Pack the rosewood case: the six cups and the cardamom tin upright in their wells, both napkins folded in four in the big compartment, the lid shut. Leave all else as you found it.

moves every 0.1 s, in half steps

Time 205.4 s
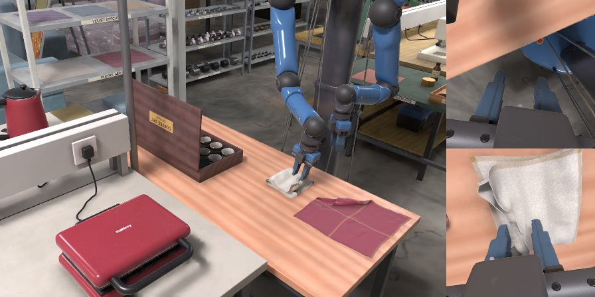C529 R580725599488599511429484568030e569656672 L619707627500600500481500598040e677659680

R438458555489500489500
R430480563488500487500
R436490556491500489500
R453492543493500492500
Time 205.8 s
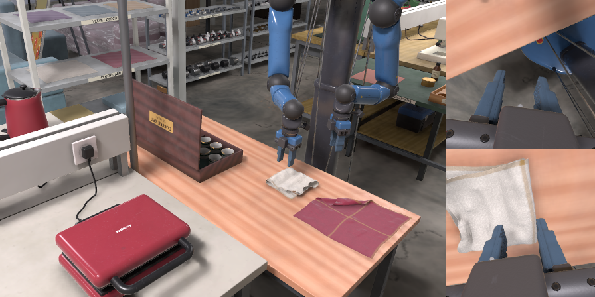C529 R565717612499600502428498569041e561664691 L618707627500600500481501598040e677659680

R475496523
R494500507499500498500
R500500500
hold
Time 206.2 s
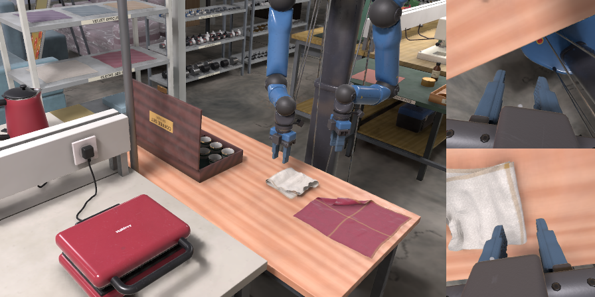C529 R562717615501600500428501569041e560665695 L619707627500600500481500598040e677659680

hold
hold
hold
R498500501
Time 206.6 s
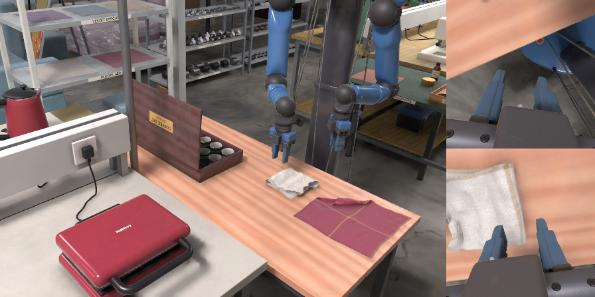C529 R562717615501600500428501569041e560665695 L619707627500600500481501598040e677659680

hold
hold
hold
R504524498
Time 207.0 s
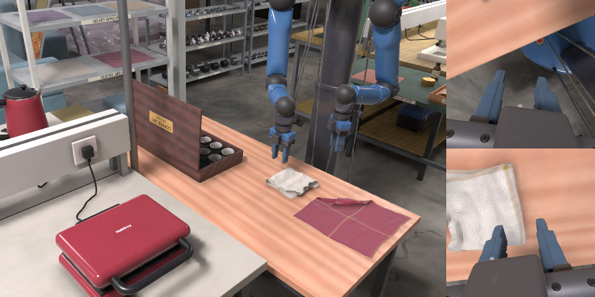C529 R561717615501600500428501569041e560665695 L619707627500600500481501598040e677659680

R507548495497500499500
R506556493497500497500
R506554493497500497500
R504544494
